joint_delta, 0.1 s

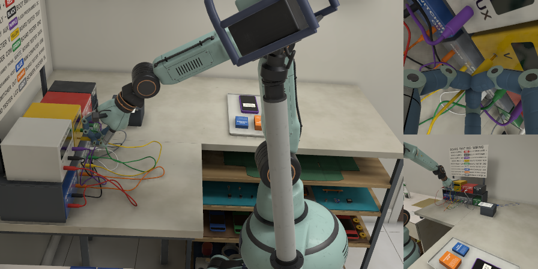R joints -21 -8 114 -15 24 75, 482 159 1003, 59 17 -79, 61 -73 30, 1, tips 0 -7 133, 6 5 130, -7 8 133. Torso joints 114. Base. Camera -117 1117 1683, 24 -83 -51, -95 -31 6

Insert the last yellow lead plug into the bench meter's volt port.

R500513485502501498509t500519483i481488481m523483474 B500500500
